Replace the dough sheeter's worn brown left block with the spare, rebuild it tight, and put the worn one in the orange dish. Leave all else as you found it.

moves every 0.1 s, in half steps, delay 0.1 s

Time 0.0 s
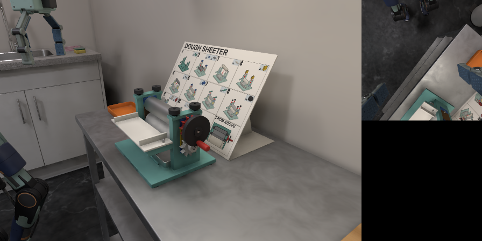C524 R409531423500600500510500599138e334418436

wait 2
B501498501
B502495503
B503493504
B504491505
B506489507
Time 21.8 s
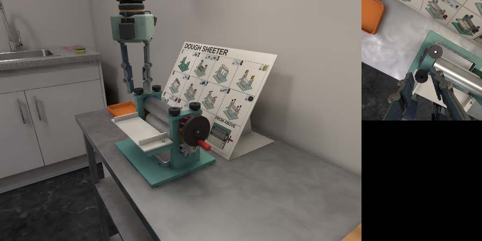C524 R472550420500600500597500476037e434430358

R500500500500500500464
hold
R500500500500494500500
R500500500500474500500
R500500500500452500500
R500500500500424500500
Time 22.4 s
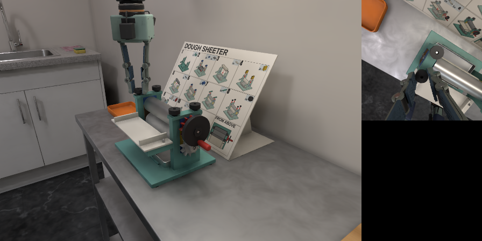C524 R472550420500600500599500490026e435430357

R500500500500402500500
R500500500500392500500
R500500500500390500500
R500500500500390500500
R500500500500392500500e529500486
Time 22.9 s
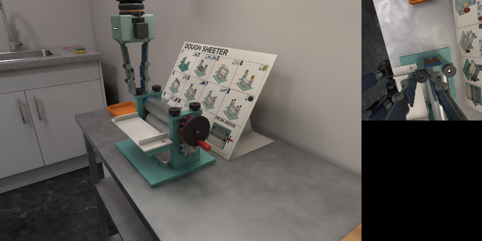C524 R472550420500600500573500568026e440430355

R500500500500392500500
R500500500500388500500
R500498500500390500500
R500498500500390500500
R500498500500390500500
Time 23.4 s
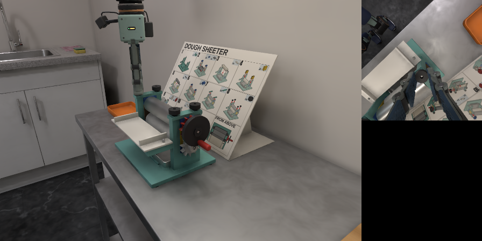C524 R472550420501600500479500598026e447431351

R500498500500390500500
R500498500500390500500
R500498500500388500500
R500498500500390500500
R500498500500390500500e535512485
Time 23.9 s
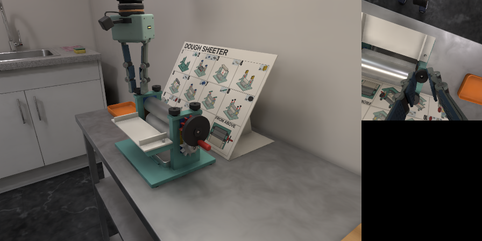C524 R472550420500600500402500520026e455432348

R500498500500390500500
R500498500500390500500
R500498500502390499500
R500498500502392499500
R500498500500390500500
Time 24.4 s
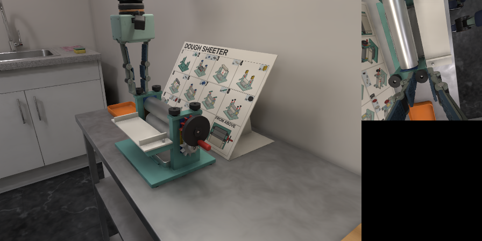C524 R472550420500600500434500425026e464436344

R500498500500390500500
R500498500502388499500e540524485
R500498500502400499500
R500498500501438502500
hold
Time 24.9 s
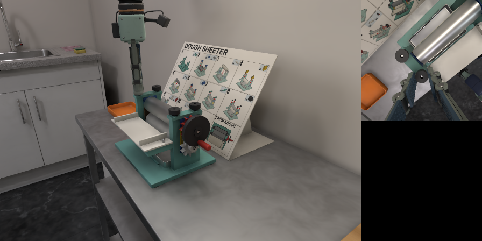C524 R472550420500600500525500403026e473442341

hold
hold
R500498500500500500511
R500498500500504500500
R500498500503524501500
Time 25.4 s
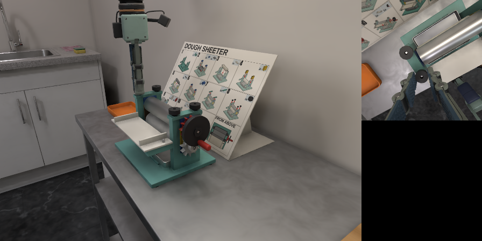C524 R472550420500600500528500404028e473442341

R500500500501550502500
R498500501500576500500
R498500501500598500500
R499500498500608500500
R501500497498612501500
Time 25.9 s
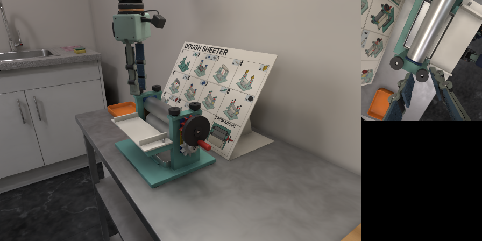C524 R472550420500600501463501407037e467438342

R500500500498610501500
R501500502500610500500
R500500500500608500500e474488510
R499500498500608500500
R500500500500610500500
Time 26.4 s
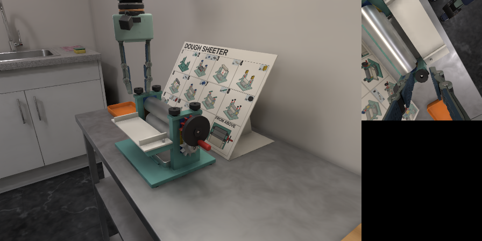C524 R472550420500600500401500485037e458434346

R500500500500610500500
R500500500500610500500
R500500500500608500500
R500500500500608500500
R500500500500610500500
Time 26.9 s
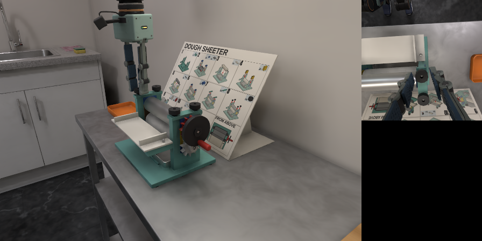C524 R472550420501600500438500578037e450431350

R500500500500610500500
R500500500500608500500
R500500500500608500500e483498507
R500500500500610500500
R502500499500610500500
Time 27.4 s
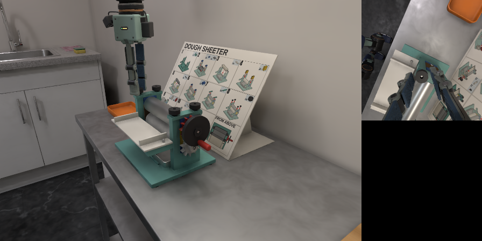C524 R472550420500600500536500593037e444430353

R500500500500610500500
R500500500500608500500
R500500500500608500500
R500500500500608500500
R500500500500602500500
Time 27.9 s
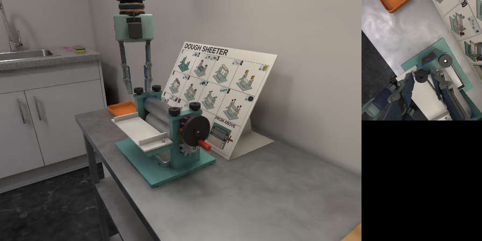C524 R472549420500600500599500514037e437430356

R500500500500560500500
R500500500500520500500
hold
hold
R500500500500498500463
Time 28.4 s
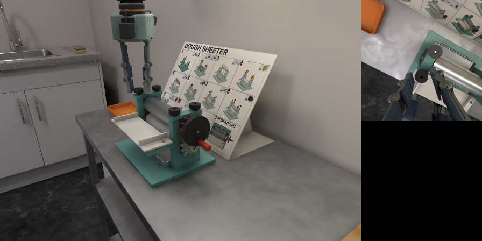C524 R472549420500600500597500476037e434430357

R500500500500494500500
R500500500500476500500
R500500500500452500500
R500500500500424500500
R500500500500400500500
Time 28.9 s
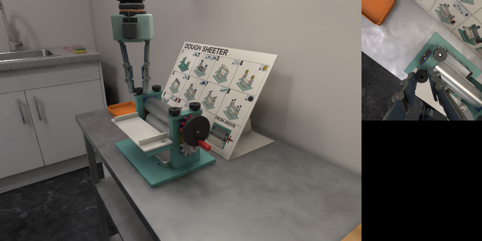C524 R472549420500600500600500502026e435430357

R500500500500390500500
R500500500500392500500
R500500500500390500500e528500484
R500500500502390499500
R500500500502390499500
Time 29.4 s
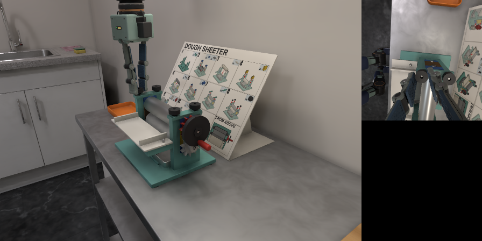C524 R472549420500600500549500587026e442430354

R500500500500392500500
R500500500500390500500
R500500500500392500500
R500500500500388500500
R500498500501390502500
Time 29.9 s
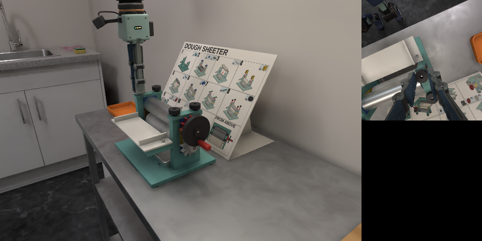C524 R472549420501600500450501586026e448431351

R500498500500390500500
R500498500500392500500
R500498500500392500500e535510485
R500498500500390500500
R500498500500392500500
